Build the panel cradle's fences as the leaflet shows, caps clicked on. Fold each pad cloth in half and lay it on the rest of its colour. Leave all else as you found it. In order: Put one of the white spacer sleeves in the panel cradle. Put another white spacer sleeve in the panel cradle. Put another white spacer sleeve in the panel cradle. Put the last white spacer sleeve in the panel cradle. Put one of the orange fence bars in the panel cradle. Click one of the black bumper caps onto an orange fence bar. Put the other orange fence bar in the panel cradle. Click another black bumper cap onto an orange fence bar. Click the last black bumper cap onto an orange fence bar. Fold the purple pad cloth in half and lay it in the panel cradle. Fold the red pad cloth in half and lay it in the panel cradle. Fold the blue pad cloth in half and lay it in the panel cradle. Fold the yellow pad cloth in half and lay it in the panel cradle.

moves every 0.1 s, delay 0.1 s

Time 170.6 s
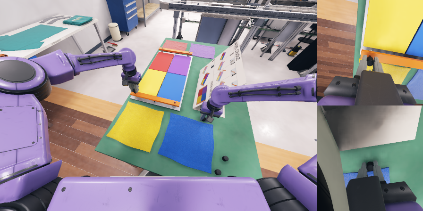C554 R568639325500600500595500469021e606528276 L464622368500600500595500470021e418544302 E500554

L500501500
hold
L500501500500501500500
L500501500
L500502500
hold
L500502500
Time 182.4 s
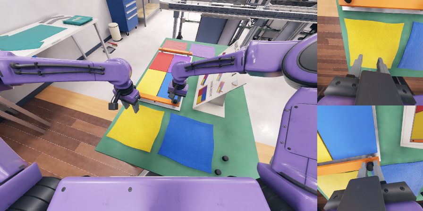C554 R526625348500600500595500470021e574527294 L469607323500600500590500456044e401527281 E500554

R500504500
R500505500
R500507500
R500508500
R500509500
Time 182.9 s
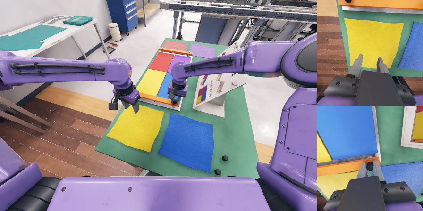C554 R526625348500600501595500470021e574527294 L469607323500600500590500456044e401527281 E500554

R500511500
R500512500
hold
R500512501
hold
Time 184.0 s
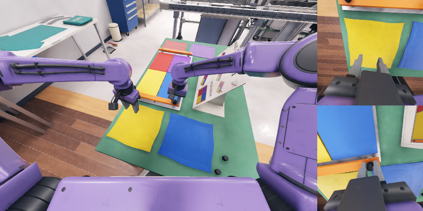C554 R526625348500600501595500470021e574527294 L469607323500600500590500456044e401527281 E500554

R500498501
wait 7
R500500500
hold
hold
hold
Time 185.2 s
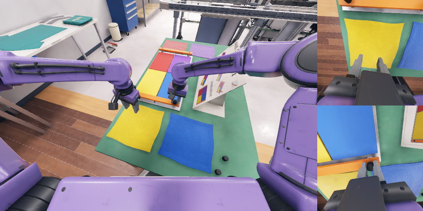C554 R526625348500600500595500470021e574527294 L469607323500600500590500456044e401527281 E500554

R500500500500500500523
hold
hold
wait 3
R500492500
R500483501
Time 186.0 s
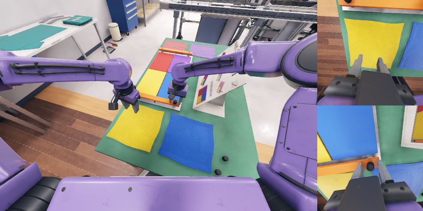C554 R526625348500600501595500470044e574527294 L469607323500600500590500456044e401527281 E500554

R500472501
R500466500
R501469498499496500500
R502474497499492500500
R505482492499487500500
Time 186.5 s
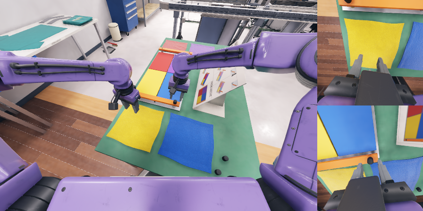C554 R526616348500600501596500471044e575523290 L469607323500600500590500456044e401527281 E500554

R510487488500483500500e519497491
R515491480500481499500e526497488
R520493475500480500500e531496484
R525494468500480500500e535495479
R530495463499480500500e540496474
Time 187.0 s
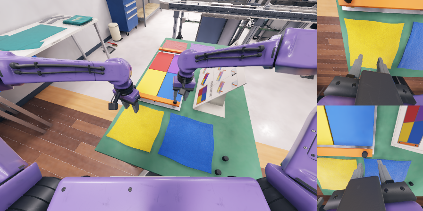C554 R531610342500600500600500494044e582521286 L469607323500600500590500456044e401527281 E500554

R535496457499481499500e545498468
R538496452499481499500
R537497452500482500500
R534498455500484500500
R528499462499488500500
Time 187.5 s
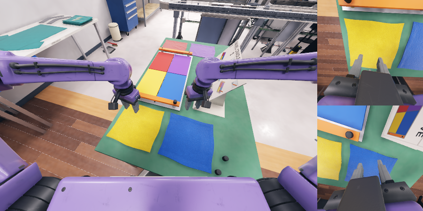C554 R544609325500600500598500519044e599520274 L469607323500600500590500456044e401527281 E500554

R523500471499491499500
R515501481
hold
hold
hold
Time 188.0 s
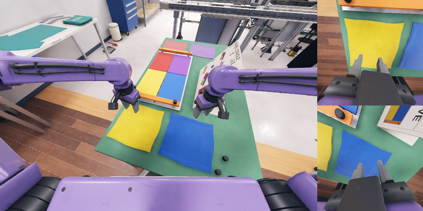C554 R551609316500600500596500529044e609523264 L469607323500600500590500456044e401527281 E500554

hold
hold
B498500494
B495500484
B492500471
L502499499 B489500461
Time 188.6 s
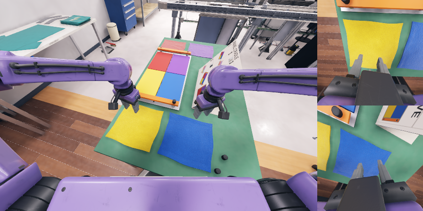C555 R552609316501600499596500529044e610522263 L469607323500600500590500456044e402527280 E500554

B486501450
R501499499 B483501441
B481501434
B480501429
B479501423
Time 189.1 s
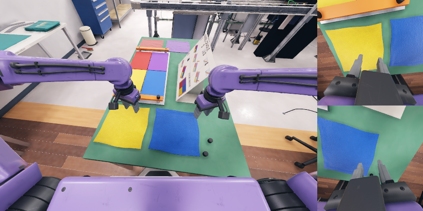C554 R552609316500600500596500529044e609522264 L469607323500600500590500456044e401527281 E500554

R500500499 B478502420
L501500500 B478502418
B478502420
B479502424
B481501430
